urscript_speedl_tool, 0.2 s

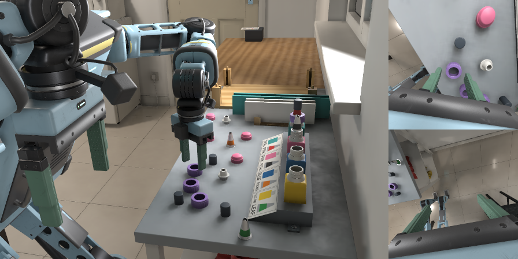R -155 245 398, 0 100 0, -23 0 -97, 110. L -27 477 871, 0 100 -1, 65 0 -76, 54. Base. Camera 515, -2 41 91, 100 5 0

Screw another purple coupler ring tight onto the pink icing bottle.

speedl(in_tool([0.000, 0.000, 0.000, 0.00, 0.00, 0.00]), a=5) # right
rq_move(0) # right
speedl(in_tool([0.004, 0.001, 0.071, 0.00, 0.00, -0.05]), a=5) # left
rq_move(130) # left
set_base([0.000, 0.000, 0.00])
